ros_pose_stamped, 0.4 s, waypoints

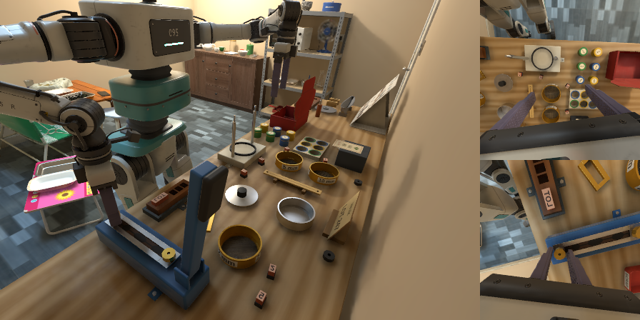R 221 -410 82, 0 0 -100, 82 -57 0, 37. L 458 224 288, 0 0 -100, 0 100 0, 128. Base. Camera 658 -700 524, -30 80 -52, 92 38 5
right_pose: {position: {x: 0.2211, y: -0.4098, z: 0.0820}, orientation: {x: -0.885, y: -0.466, z: 0.000, w: 0.001}}
right_gripper: {position: 0.0373}
left_pose: {position: {x: 0.4578, y: 0.2242, z: 0.2878}, orientation: {x: 0.000, y: -1.000, z: 0.000, w: 0.000}}
left_gripper: {position: 0.1280}
base: {forward: 0.0000, left: 0.0000, turn_left: 0.000}

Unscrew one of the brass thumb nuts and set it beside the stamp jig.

right_pose: {position: {x: 0.2206, y: -0.4102, z: 0.0818}, orientation: {x: -0.884, y: -0.467, z: 0.000, w: 0.001}}
right_gripper: {position: 0.0233}
left_pose: {position: {x: 0.4578, y: 0.2242, z: 0.2879}, orientation: {x: 0.000, y: -1.000, z: 0.000, w: 0.000}}
